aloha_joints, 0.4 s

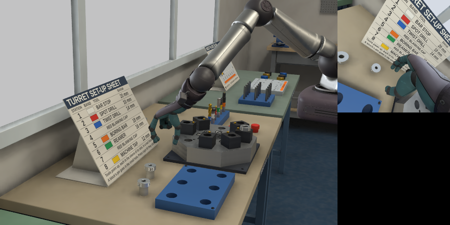R joints -38 60 33 73 100 -52 -84, 474 502 124, -1 -1 -100, 99 14 -1, 50, tips 15 14 124, 24 79 125, 7 79 125, -10 40 66, -21 39 60. Torso joints 741. Base. Camera -185 1636 590, 48 -83 -27, -86 -50 2
[-0.663, 1.054, 0.579, 1.282, 1.743, -0.901, -1.461, 0.52, 0.015, 0.014, 0.124, 0.024, 0.079, 0.125, 0.007, 0.079, 0.125, -0.010, 0.040, 0.066, -0.021, 0.039, 0.060, 0.741, 0.000, 0.000, 0.000]

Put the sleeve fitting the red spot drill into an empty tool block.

[-0.680, 1.234, 0.598, 1.060, 1.695, -0.778, -1.692, 0.52, 0.015, 0.014, 0.124, 0.024, 0.079, 0.125, 0.007, 0.079, 0.125, -0.010, 0.040, 0.065, -0.021, 0.039, 0.060, 0.741, 0.000, 0.000, 0.000]
